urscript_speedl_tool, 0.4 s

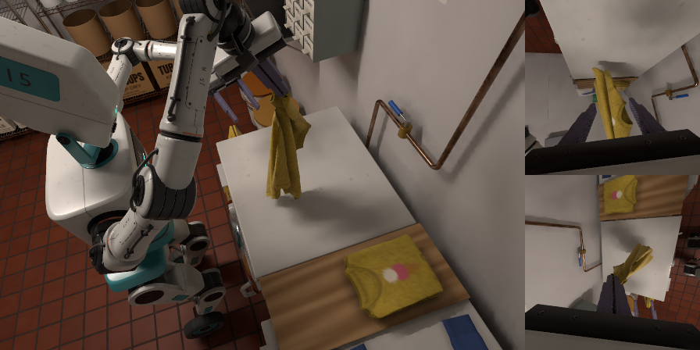R -11 444 535, 38 89 25, -90 41 -12, 3. L -138 716 761, 54 40 -74, 81 -1 58, 77. Base. Camera 947, -9 82 57, 99 11 0

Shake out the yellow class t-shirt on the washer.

speedl(in_tool([-0.008, -0.007, 0.008, 0.07, 0.16, 0.34]), a=5) # right
rq_move(249) # right
speedl(in_tool([-0.022, -0.051, 0.109, -0.23, -0.15, -0.08]), a=5) # left
rq_move(126) # left
set_base([0.000, 0.000, 0.000])
